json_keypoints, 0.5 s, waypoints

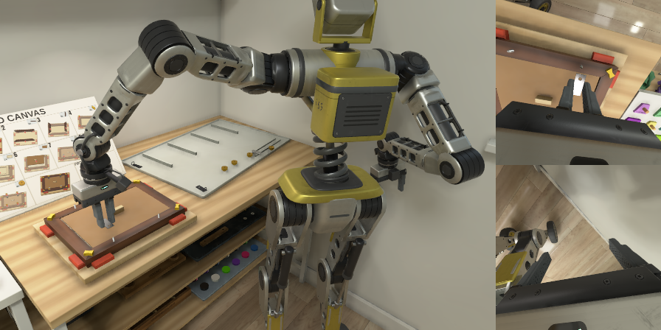R 112 -308 -16, -1 -20 -98, 11 -97 20, 110. L -68 625 99, 0 0 -100, -61 79 0, 17. Base. Camera -829 434 637, 87 -20 -46, -20 -98 4
{"right": {"points": [114.2, -284.1, 102.0, 105.4, -244.8, -28.4, 119.4, -371.5, -2.7]}, "left": {"points": [-68.1, 624.7, 219.4, -79.6, 639.9, 99.4, -57.0, 610.6, 99.3]}, "base": [0.0, 0.0, 0.000]}

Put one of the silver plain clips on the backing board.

{"right": {"points": [112.7, -284.2, 102.0, 105.1, -244.9, -28.4, 119.7, -371.4, -2.7]}, "left": {"points": [-76.8, 619.4, 199.0, -82.8, 627.9, 79.0, -70.3, 612.0, 78.9]}}
